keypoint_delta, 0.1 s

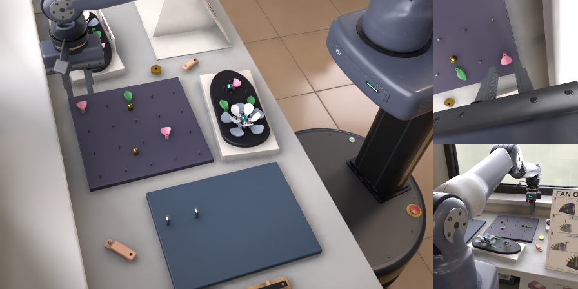R -231 749 746, 0 100 0, -94 0 -33, 29. Base. Camera 815, 5 77 63, 100 -7 0

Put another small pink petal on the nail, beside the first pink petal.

R499506499499500500499500500 B500500500
